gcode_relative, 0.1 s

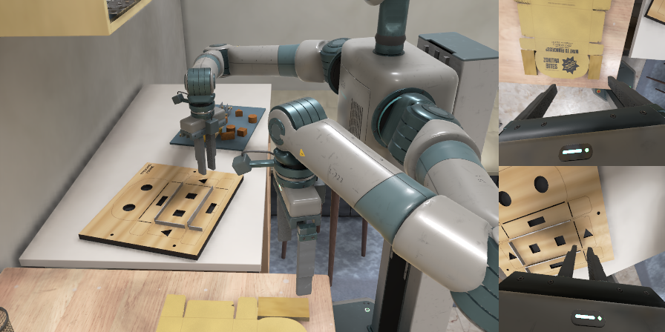R 469 -203 81, 0 0 -100, -77 -63 0, 26. L 355 365 207, 0 -1 -100, 0 -100 1, 128. Base. Camera 516 980 761, -12 -86 -50, -99 16 -3

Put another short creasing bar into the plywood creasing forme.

T1 G91 G1 X-5.7 Y-23.0 Z0.4 A-0.2 B-0.1 C-2.9 S26.1
